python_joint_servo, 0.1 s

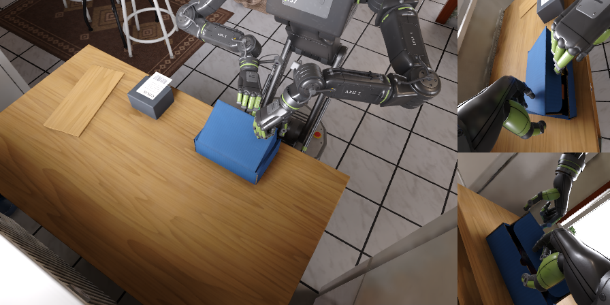R joints 39 35 -73 126 -9 -61 50, 444 -6 100, 53 13 -84, 66 56 50, 32, tips 15 14 124, 15 78 125, 6 43 75, -10 41 66, -22 39 60. L joints 73 37 -72 99 70 -72 -1, 511 99 147, 4 20 -98, -52 84 16, 33, tips 15 -14 124, 15 -81 126, 6 -43 74, -10 -41 66, -21 -39 60. Torso joints 403. Base. Camera 1035 262 918, -45 -26 -85, -51 86 0
right.servo_j([0.687, 0.610, -1.268, 2.198, -0.154, -1.058, 0.874])
right.gripper.move(0.032)
right.move_thumb(0.015, 0.014, 0.124)
right.move_index(0.015, 0.078, 0.125)
right.move_middle(0.006, 0.043, 0.075)
right.move_ring(-0.010, 0.041, 0.066)
right.move_little(-0.022, 0.039, 0.060)
left.servo_j([1.280, 0.639, -1.253, 1.731, 1.229, -1.254, -0.022])
left.gripper.move(0.033)
left.move_thumb(0.015, -0.014, 0.124)
left.move_index(0.015, -0.081, 0.126)
left.move_middle(0.006, -0.043, 0.074)
left.move_ring(-0.010, -0.041, 0.066)
left.move_little(-0.021, -0.039, 0.060)
torso.move(0.403)
base.move(0.000, 0.000, 0.000)

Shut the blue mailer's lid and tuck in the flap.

right.servo_j([0.674, 0.608, -1.269, 2.176, -0.169, -1.039, 0.880])
right.gripper.move(0.033)
right.move_index(0.014, 0.081, 0.126)
right.move_ring(-0.010, 0.041, 0.065)
left.servo_j([1.269, 0.645, -1.256, 1.744, 1.216, -1.248, -0.007])
left.gripper.move(0.032)
left.move_index(0.016, -0.080, 0.126)
left.move_ring(-0.010, -0.041, 0.065)
left.move_little(-0.021, -0.039, 0.059)
